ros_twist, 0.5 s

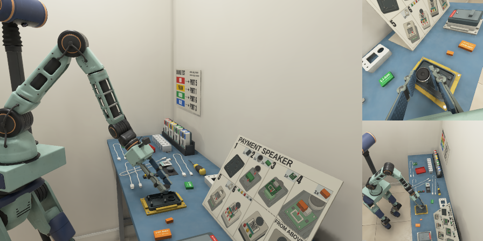R 552 169 892, 69 -7 -72, -11 -99 0, 38. Base. Camera 898 -672 1348, -30 93 -22, 95 31 0

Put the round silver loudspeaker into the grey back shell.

twist: {linear: {x: 0.035, y: -0.001, z: -0.018}, angular: {x: 0.00, y: 0.00, z: 0.01}}
gripper: {position: 0.000}
cmd_vel: {linear: {x: 0.000, y: 0.000}, angular: {z: 0.000}}
